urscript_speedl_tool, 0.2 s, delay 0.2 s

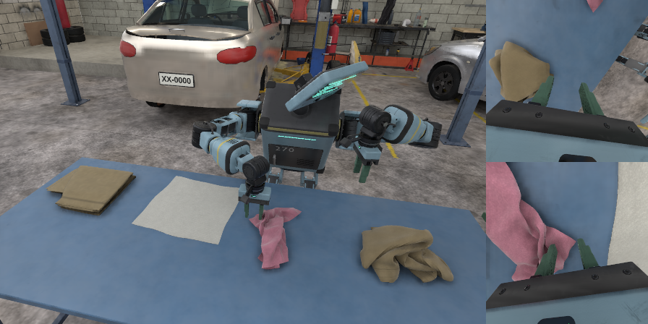R 56 734 848, 0 100 1, -98 0 20, 40. L 417 551 858, 0 100 2, 1 -2 100, 50. Base. Camera 1588, 1 51 86, 100 -2 0

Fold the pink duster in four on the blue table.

speedl(in_tool([-0.002, -0.011, 0.005, 0.00, 0.00, 0.00]), a=5) # right
rq_move(164) # right
speedl(in_tool([0.032, 0.018, 0.030, -0.01, 0.00, -0.72]), a=5) # left
rq_move(145) # left
set_base([0.000, 0.000, 0.00])
